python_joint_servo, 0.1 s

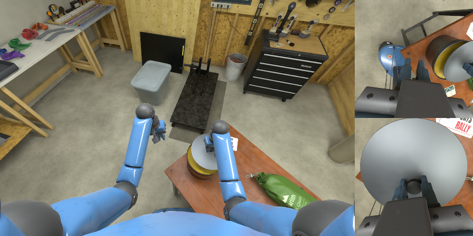R joints -4 4 100 -1 -104 -3, 463 -188 184, 1 -1 -100, 13 -99 1, 31. L joints -11 13 103 13 -113 20, 493 85 265, 1 -21 -98, 6 -98 21, 15. Torso joints 831. Base. Head 0 54. Camera 104 0 975, 59 0 -81, 0 -100 0
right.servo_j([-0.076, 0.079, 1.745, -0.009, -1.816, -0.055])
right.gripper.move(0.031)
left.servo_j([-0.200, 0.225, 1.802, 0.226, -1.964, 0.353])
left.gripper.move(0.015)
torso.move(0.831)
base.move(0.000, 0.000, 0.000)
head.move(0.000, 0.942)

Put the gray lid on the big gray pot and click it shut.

right.servo_j([-0.137, 0.039, 1.771, -0.003, -1.807, 0.007])
right.gripper.move(0.001)
left.servo_j([-0.200, 0.226, 1.800, 0.225, -1.963, 0.354])
